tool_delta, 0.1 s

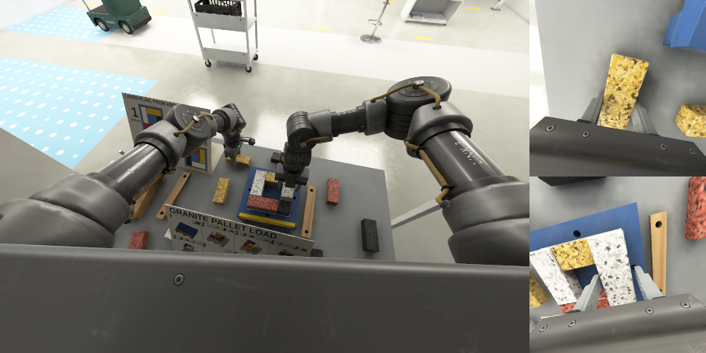R 93 617 325, 0 100 0, 98 0 -20, 58. L -140 710 530, -1 100 0, -28 -1 -96, 45. Base. Camera 731, 0 86 52, 100 0 0

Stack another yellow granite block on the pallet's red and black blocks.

R499501475500500500500 L507505468500500500490 B500500500
